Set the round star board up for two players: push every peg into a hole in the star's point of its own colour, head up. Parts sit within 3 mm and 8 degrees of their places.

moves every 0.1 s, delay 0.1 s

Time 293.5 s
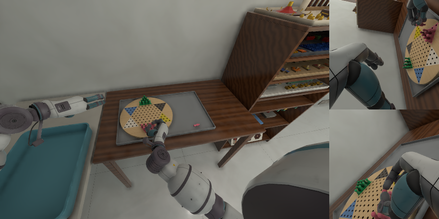C547 R480648360441543569574492567000t525544634i527571636m509556579e581658239 L407608356490566574408521469119t521514652i530370654m506370654e352598206

R537496516488490463500e537484554
R541497518487488462500t500506497i501494496e539479558
R543497518486486462500t500507497i501493496e541473561
R543497518484485463500t501508496i502492495e539467561
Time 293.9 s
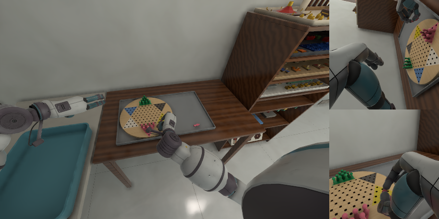C547 R498648366466579551552470580000t525544634i527571635m509556579e596652259 L407608356490566574408521469119t521514652i530370654m506370654e352598205

R543497518483483465500t501509496i502491495e538461559
R542499518483481466500t501510495i502490494e537457556
R538507517482479468500e533456549
R532516516482478470500
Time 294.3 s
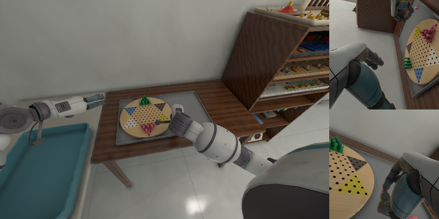C547 R517649372503597526513474596000t524544633i527571635m509556579e613636284 L407608356490566574408521469119t521514652i530370654m506370654e352598206

R522532511486482478500
R511546505490488486500
R504542501495494494500
R500528501
